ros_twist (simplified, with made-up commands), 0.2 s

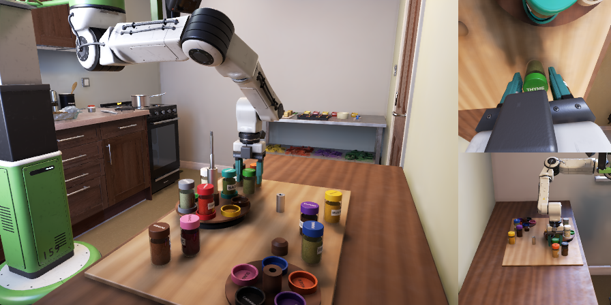R 693 211 64, 0 0 -100, -100 -8 0, 56. Base. Camera 1017 -684 386, -39 89 -24, 92 40 -1

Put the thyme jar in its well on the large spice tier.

twist: {linear: {x: -0.002, y: 0.000, z: -0.012}, angular: {x: 0.00, y: 0.00, z: 0.00}}
gripper: {position: 0.034}
cmd_vel: {linear: {x: 0.000, y: 0.000}, angular: {z: 0.00}}
